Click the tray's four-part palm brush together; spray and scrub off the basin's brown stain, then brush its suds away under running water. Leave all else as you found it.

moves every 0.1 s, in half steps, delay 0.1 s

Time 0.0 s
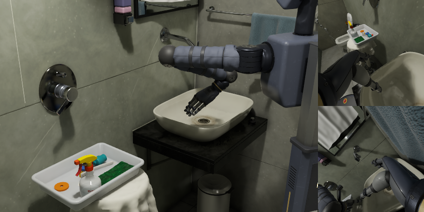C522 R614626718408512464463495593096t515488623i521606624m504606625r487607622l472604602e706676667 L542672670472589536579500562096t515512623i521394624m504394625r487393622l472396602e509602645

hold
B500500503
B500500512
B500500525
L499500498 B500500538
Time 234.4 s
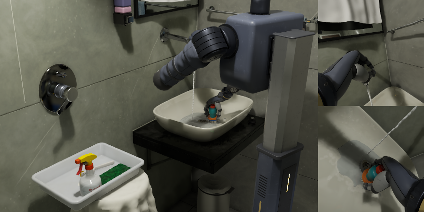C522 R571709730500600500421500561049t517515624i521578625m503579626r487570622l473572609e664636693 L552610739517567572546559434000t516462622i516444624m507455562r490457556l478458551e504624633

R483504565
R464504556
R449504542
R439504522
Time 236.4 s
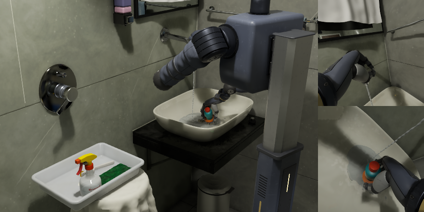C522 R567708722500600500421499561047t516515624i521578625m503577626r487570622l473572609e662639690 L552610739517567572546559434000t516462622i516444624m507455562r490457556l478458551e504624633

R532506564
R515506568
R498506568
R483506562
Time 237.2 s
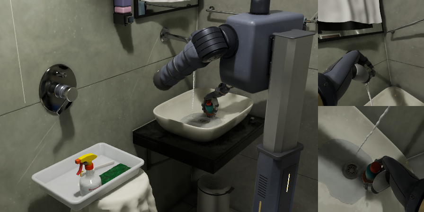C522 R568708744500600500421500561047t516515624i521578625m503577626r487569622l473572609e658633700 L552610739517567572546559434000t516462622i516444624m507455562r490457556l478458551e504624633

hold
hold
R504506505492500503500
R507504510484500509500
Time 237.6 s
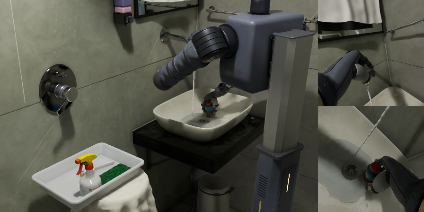C522 R568708744500600500421500561047t516515624i521578625m503577626r487569622l473572609e657633700 L552610739517567572546559434000t516462622i516444624m507455562r490457556l478458551e504624633

R509506513475500513500
R512508516470500517500
R513508518469500518500
R512508516469500518500t501528494i500484498m501491498
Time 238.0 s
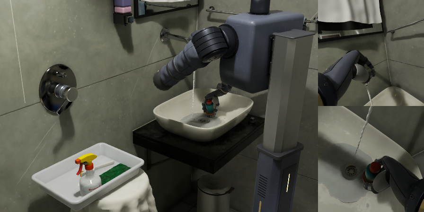C522 R569709746493599486421503561047t516515624i521578625m503577626r487569622l473572609e657629704 L552610739517567572546559434000t516462622i516444624m507455562r490457556l478458551e504624633

R507506512479500513500t500510499i500494499m500497499r500499500
R502502506492500506500t500499500i500501500m500501500r500501500l500501500
Rt500498500i499502500m500502500r500502500l500503500
Rt500498500i499503500m500503500r500504500l500504500
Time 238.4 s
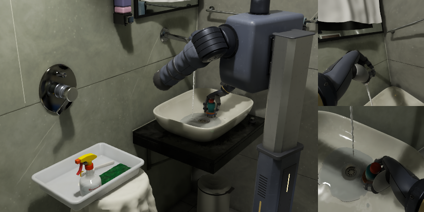C522 R570710747483593469420505560049t516514624i522578625m503578626r487569622l473572609e655629706 L552610739517567572546559434000t516462623i516444624m507455562r490457556l478458551e504624633

Rt500497500i500504500m500504500r500505500l500505500
R501500502t500490500i500511500m500512499r500517500l500516499
Rt499491500i500509500m501510499r500517500l500516499
Rt499495500i500504500m501506500
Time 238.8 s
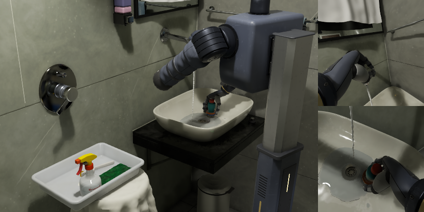C522 R570710747483593469420505560062t516509624i521585626m503585626r487578622l473581609e655629706 L552610739517567572546559434000t516462623i516444624m507455562r490457556l478458551e504624633

Rm501501500
Rm500499500 Lt503490496
Rl499500500
hold
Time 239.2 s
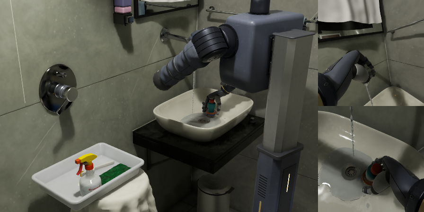C522 R570710748483593469420505560072t515503624i521590626m504591625r487590622l473592608e655629706 L552610739517567572546559434000t516462622i516444624m507455562r490457556l478458551e504624633

hold
R501500502502500499500
R498494501510500493500
R498486501521500487500
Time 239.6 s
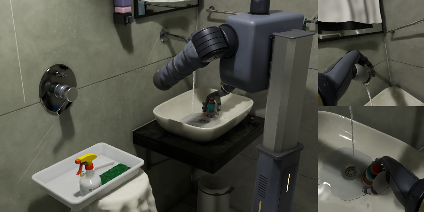C522 R571710748483594469420505560071t515503624i521589626m504590625r487590622l472592608e655629706 L552610739517567572546559434000t516463622i516444624m507455562r490457556l478458551e504624633

R498486501528500484500
R497494500530500483500
R497498500527500486500
R497500500523500488500
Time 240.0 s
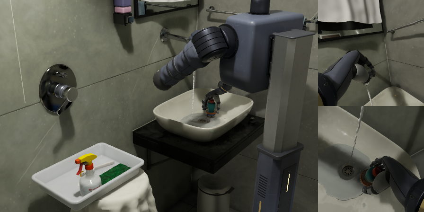C522 R570707748492598484421503561071t515503624i521589626m504590625r487590622l472592608e658627706 L552610739517567572546559434000t516463622i516444624m507455562r490457556l478458551e504624633

R498500501516500491500
R500502500508500494500
hold
R501502502502500499500
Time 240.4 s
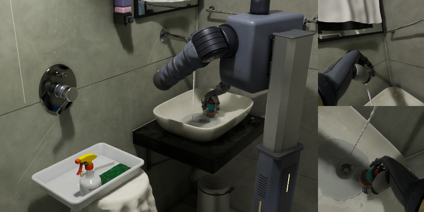C522 R570707749500600499421500561071t515503624i521589626m504590625r487590622l472592608e658629704 L552610739517567572546559434000t516463622i516444624m507455562r490457556l478458551e504624633

hold
hold
hold
hold
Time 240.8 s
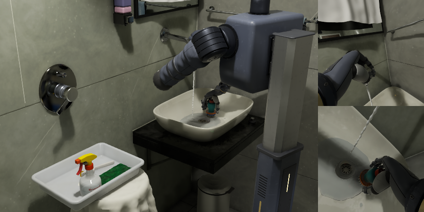C522 R570707749500600500421500561071t515503624i521589626m504590625r487590622l472592608e658630704 L552610739517567572546559434000t516463622i516444624m507455562r490457556l478458551e504624633

R502502499i500501500r500499500l500499500
R503504498t500506500i500498500m500498500r500498500l500498501
R505506496t500502500
R506508498501500502500t500507500i500496500m500498500r500494500l500495501
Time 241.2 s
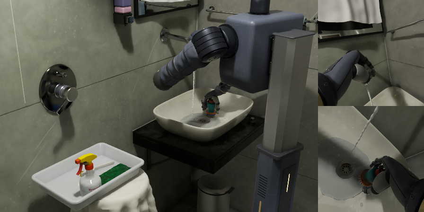C522 R570708748500600500421500561070t515505624i521589626m504589625r487589622l472591608e658630704 L552610739517567572546559434000t516463622i516444624m507455562r490457556l478458551e504624633

Rt500502500i500498500m500497500r500497500
R502504499t500510500i500490500m500489500r500490500l500490500
Rt500507500i500496500m500498500r500496500l500497500
Rt501517498i500492499m500496499r500496500l500497500
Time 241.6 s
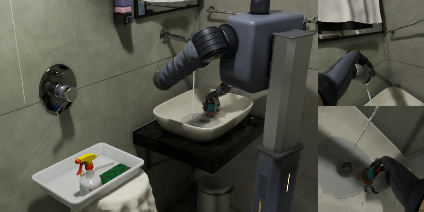C522 R571709748500600501421499561058t515511625i521584626m504584625r487583622l472584610e658630703 L552610739517567572546559434000t516463622i516444624m507455562r490457556l478458551e504624633

Rt502527494i499487498m500495498r500498500
R501500502t502530492i499482497m500492498
Rt502530492i499478497m500489498r500498500l500498500
Ri499477496m501487498r500496500l500496500
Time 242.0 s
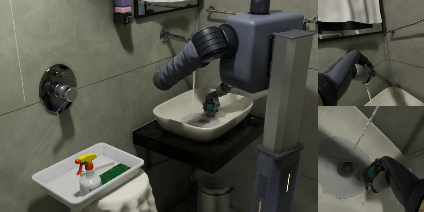C522 R571709748500600501421499561050t515518624i521583625m504583625r487579622l472581610e658630703 L552610739517567572546559434000t516463622i516444624m507455562r490457556l478458551e504624633

hold
Rt502530492m501488498
hold
hold
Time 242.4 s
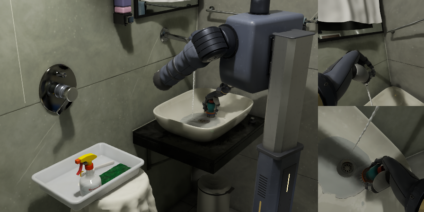C522 R571709748500600501421499561050t515517624i521582625m504581625r487575622l472577610e658630703 L552610739517567572546559434000t516463622i516444624m507455562r490457556l478458551e504624633

hold
hold
hold
hold
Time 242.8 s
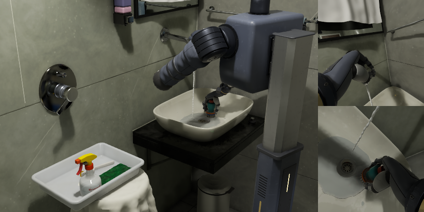C522 R571709748500600501421499561050t515517624i521582625m504581625r487575622l472577610e658630703 L552610739517567572546559434000t516463622i516444624m507455562r490457556l478458551e504624633

hold
hold
hold
R481502511
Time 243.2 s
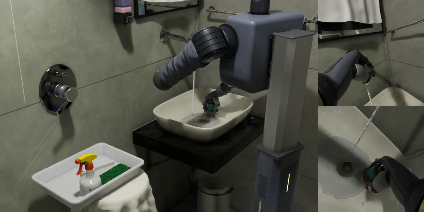C522 R571709748500600501421499561050t515517624i521582625m504581625r487575622l472577610e658630703 L552610739517567572546559434000t516463622i516444624m507455562r490457556l478458551e504624633

R460504519
R445502516
R439502508
R436502497i500480497m501490498
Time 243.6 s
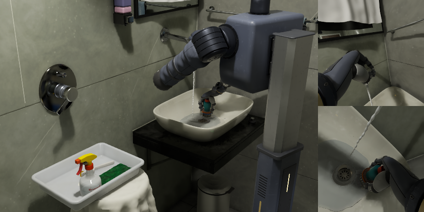C522 R565709750500600501421499561050t515517624i521581625m504581625r487575622l472577610e651632704 L552610739517567572546559434000t516463622i516444624m507455562r490457556l478458551e504624633

R439502485e451510501
R444502471
R450502462
R457502455
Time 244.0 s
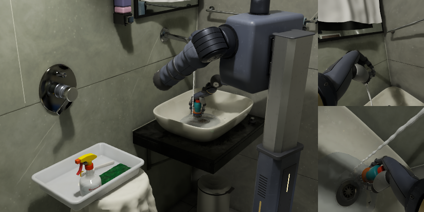C522 R552709748500600501421500561050t515517624i522581625m504581625r487575622l472577610e640634704 L552610739517567572546559434000t516463622i516444624m507455562r490457556l478458551e504625633

R465502449
R478502442
R487502438t503534490i499479497m500488498r500498500l500498500
R500502436
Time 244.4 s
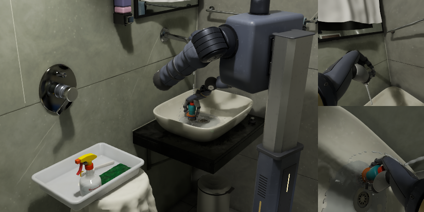C522 R543709736500600501421499561050t514517624i522581625m504581625r487575622l472577610e637638700 L552610739517567572546559434000t516463622i516444624m507455562r490457556l478458551e504625633

R511502437
R526502444
R537502449
R548502457e553498488 Lt502490497i503514494
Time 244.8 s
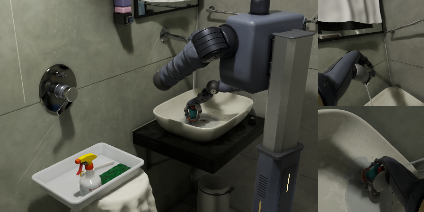C522 R544709724500600501421499561050t514517624i522582625m504582625r487573622l473575610e642642694 L552610739517567572546559434000t516463622i516444624m507455562r490457556l478458551e504625633

R556502469
R564502483
R565502495
R566502509
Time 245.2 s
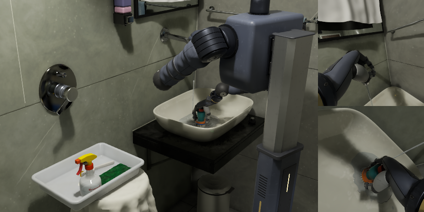C522 R554709716500600501421499561050t514518624i522582625m504582625r487573622l473575610e654641692 L552610739517567572546559434000t516463623i518445624m507455562r490457556l478458551e503624633

R563502521
R556502533
R551502542
R542502551
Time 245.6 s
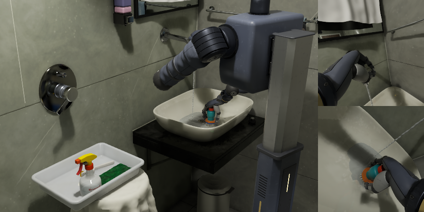C522 R569709719500600501421499561050t514518624i522582625m504582625r487573622l473575610e665636693 L552610739517567572546559434000t516463623i518445624m507455562r490457556l478458551e504625633

R532502558
R522502564 Lt502488496i501513495
R511502566
R497502564
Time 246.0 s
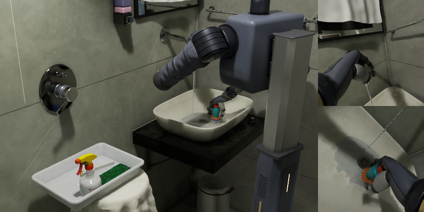C522 R576709731500600501421499561050t514518624i522582625m504582625r487573622l473575610e668631697 L552610739517567572546559434000t516463623i517445624m507455562r490457556l478458551e504625633

R483502562
R470502557 L499504506494500495500
R460502551 L497502510490500490500
R449502539 L492500513485500483500
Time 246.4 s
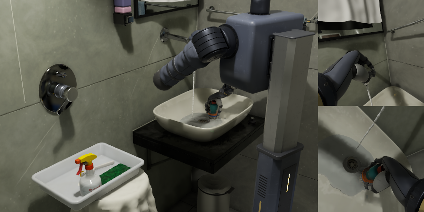C522 R574709743500600501421499561050t514517624i522582625m504582625r487573622l473575610e661629703 L552610739518567572546559433000t516463623i517444624m507455562r490457556l478458551e504624634

R444502528e440504519 L487498517482500479500e495480514
R439502515 L484498519481500477500t503485494i501509496
R435504505 L480496520481500477500
R436504490 L477496519482500479500t504481494i501504499
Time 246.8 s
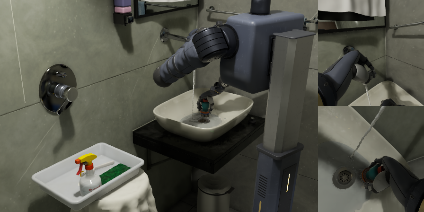C522 R561709750500600501421499561050t514517624i522582625m504582625r487573622l473575610e649630707 L551610740529572563553542427001t515468624i517450622m507455562r490457556l478458551e503621636

R439504478 L477498519483498480500
R445502468 L481502519489498488500
R452504461 L483504517t502481493
R460504452 L485506516t501483493i500506497
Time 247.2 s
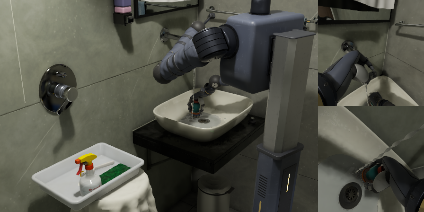C522 R548709746500600501421499561050t514517624i522582625m504582625r487573622l473575610e639634705 L549609742539574555558526423000t518467624i517448623m507455562r490457556l478458551e503619638

R468504446 L486506515t501483494
R480502448 L489508513t500485495i501507497
R486502451
R485502449 L493508510t499486496i501506498
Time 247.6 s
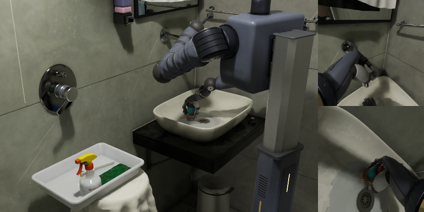C522 R542709734500600501421499561050t514517624i522582625m504582625r487573622l473575610e636638700 L547608743539574555558526423000t519466623i517447623m507455563r490457556l478458551e503618638

R481502447 L496508508t499490497i500504499
R480502453e493510488 L499508506t500496499i500501499
R482502459 L501508504t500501500i500500499
R486500468 Lt500502500i500499500
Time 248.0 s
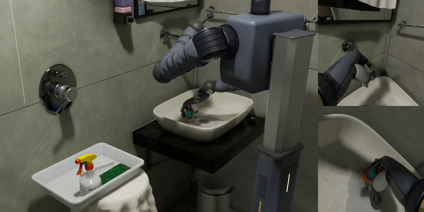C522 R538709722500600501421499561050t514517624i522582625m504582625r487573622l473575610e635641696 L547608743539574555558526423000t518466624i517447623m507455563r490457556l478458551e503618638

R490500473 Lt500501500
R494500485 Lt500501500i500498500
Lt499507500i499492501m500500502r500501501l500501501
Lt498512500i499487501m500502506r500502505
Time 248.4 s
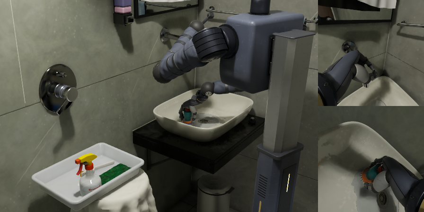C522 R536709717500600501421499561050t514517624i522582625m504582625r487573622l473575610e634643694 L547609743538574555558527423003t519468624i517445623m507455563r490457556l478458551e503618638

Lt498508501i499488502m500501504l501502505
Lt498504500i499492501m500501506r500501510l501501504
Li499496501m500500505r500500510l501501506
Lt499500500i500498500m500500505r500498509
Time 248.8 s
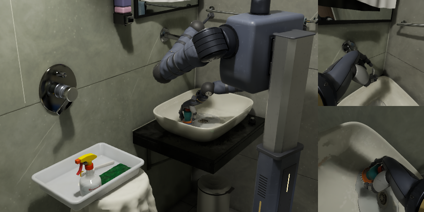C522 R536709716500600501421499561050t514517624i522582625m504582625r487573622l473575610e634643694 L547609743538574555559527423019t517478624i515431625m507456568r490461560l478460555e503618638

Lt499503500i500496500r500497508l501501503
Li500496500m500500502
L497510510498502497500r499497505l500500501
Lr499497504
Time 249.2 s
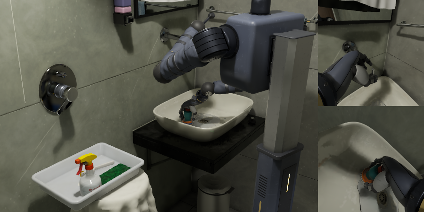C522 R536709716500600501421499561050t514517624i522582625m504582625r487573622l473575610e634643694 L548608742538574556559527424024t515480624i515427625m507456573r491461568l479461559e503618638

L495506506t500501500i500499500
L488492497
L480474483
L480462473r500501498e472484493
